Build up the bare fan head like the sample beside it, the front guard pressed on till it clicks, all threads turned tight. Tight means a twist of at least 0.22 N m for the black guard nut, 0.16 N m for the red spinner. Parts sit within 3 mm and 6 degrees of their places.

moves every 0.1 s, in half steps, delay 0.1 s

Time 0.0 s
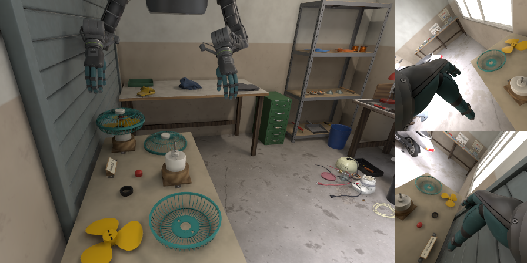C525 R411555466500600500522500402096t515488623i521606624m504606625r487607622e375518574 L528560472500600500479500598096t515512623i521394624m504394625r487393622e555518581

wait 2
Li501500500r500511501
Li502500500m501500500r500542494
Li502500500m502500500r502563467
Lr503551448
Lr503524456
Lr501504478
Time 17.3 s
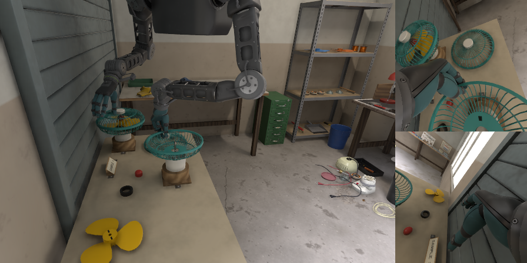C525 R410585474497596473490473404096t515488623i521606624m504606625r487607622e425533598 L466614484523592468554461426000t514458624i523449626m506447624r490457556e548547446

L500510500
L501506497
L503504497
L503502495500500500500
L503502495503500501500
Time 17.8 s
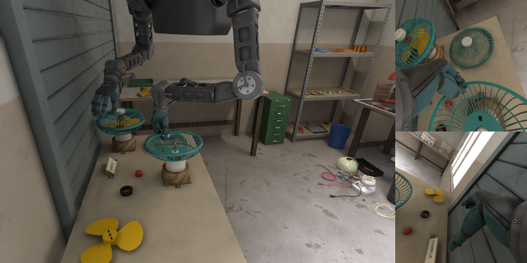C525 R410585474497596473490473404096t515488623i521606624m504606625r487607622e425533598 L466617483523591467553460426000t514458624i523449626m506447624r490457556e547547447

L501502496504500501500
L501502497505500503500
L501504496506500504500
L503506497505500503500
L502506499503500501500
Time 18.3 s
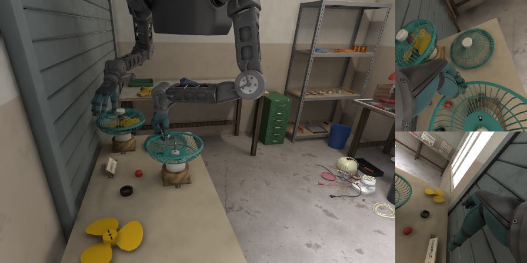C525 R410585474497596473490473404096t515488623i521606624m504606625r487607622e425533598 L466618483521593471554464424000t514458624i523449626m506447624r490457556e549547446

hold
hold
L500500500
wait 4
L500498500500500500500t506474488i497514494m499512494
Lt500499500i500501500m500501500
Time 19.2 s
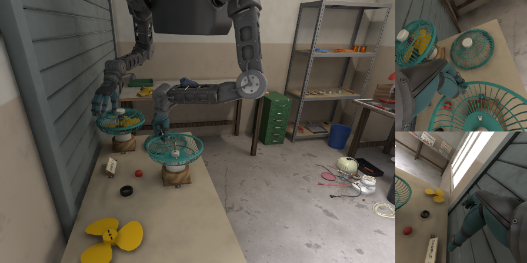C525 R410585474497596473490473404096t515488623i521606624m504606625r487607622e425533598 L466619483521594472555466424000t514458624i524449626m506447624r490457556e549546445

L500496500t500502500i499498500m500498500
L499494498t499503499i498495500m500496499
L499484498t500510499i499489499m500490499r500501502
L501474497502496499500t501523499i500471498m500478500r500502506
L501460497506480504500t501532500i501463496m500469501r500503507
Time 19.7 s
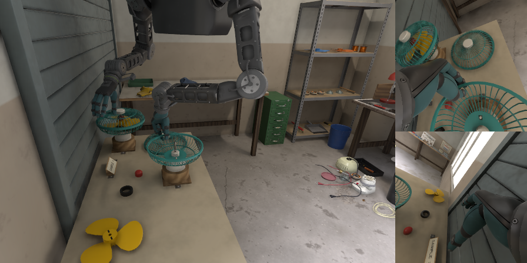C525 R410585474497596473490473404096t515488623i521606624m504606625r487607622e425533598 L466616483521594473555466424010t514466623i524442627m507439624r490458557e549546445

L501452497509462510500t500524501i499473498m499478501r500502506
L501446496514444516500i499489500r500501504
L501444496515430520500t500503500i499500501m500498500r500500503
L503444497514426523500i500502501
L504446499510430524500
